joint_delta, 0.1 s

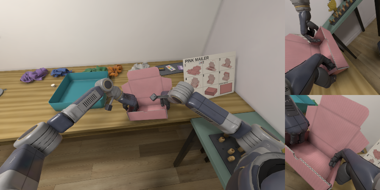R joints 55 62 -80 107 37 -82 47, 520 -215 100, 0 -1 -100, 100 -7 0, 12, tips -4 32 121, 22 58 123, 8 60 122, -10 43 56, -22 41 51. L joints 12 67 -69 54 91 -70 -68, 564 -30 46, 11 -3 -99, 15 99 -1, 6, tips 12 -36 123, 23 -56 125, 7 -58 126, -10 -43 56, -22 -42 51. Torso joints 537. Base. Head -10 43. Camera 114 -16 603, 71 -13 -69, -18 -98 0

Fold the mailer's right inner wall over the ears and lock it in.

R522498498482523552429488t541526492i500500500m497485492r500500500l500500500 L504495495500495497500494t504494499i499505498m499508496r500500500l500500500 B500500500 E500500
